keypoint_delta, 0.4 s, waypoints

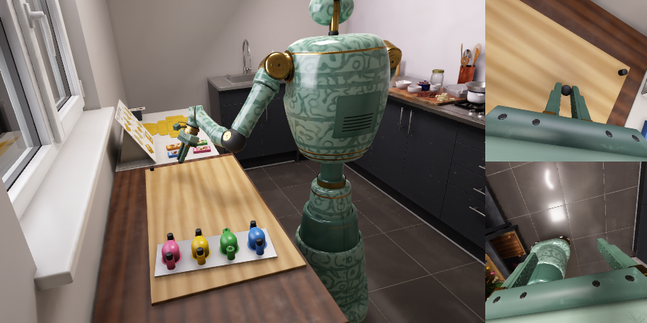R 503 590 1859, 0 100 0, 96 0 27, 110. L -315 590 1406, -42 87 -26, -54 -1 84, 18. Base. Camera 695, -3 40 91, 100 6 0

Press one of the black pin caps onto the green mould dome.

R500500500 L543500388526500455528498484 B500500500
